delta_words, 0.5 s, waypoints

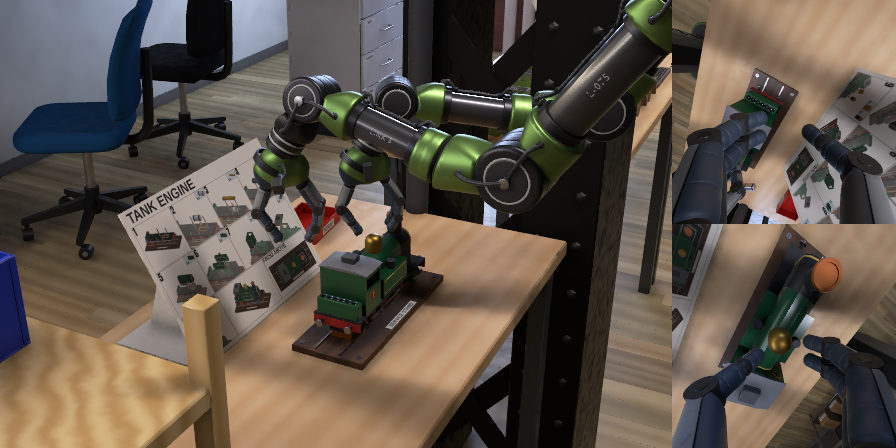R 56 720 1542, 14 99 2, 98 -14 13, 42, tips 0 -30 145, 12 29 147, -12 29 147. L -82 672 1414, 14 99 -1, -98 14 11, 38, tips 0 29 146, 12 -27 146, -12 -27 146. Base. Camera 1756, -1 42 91, 100 2 0

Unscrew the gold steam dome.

R left 1 down 31 open 1t500500500i500501500m500500500 L right 0 open 1t500500499i500500500m500500500 B500500500
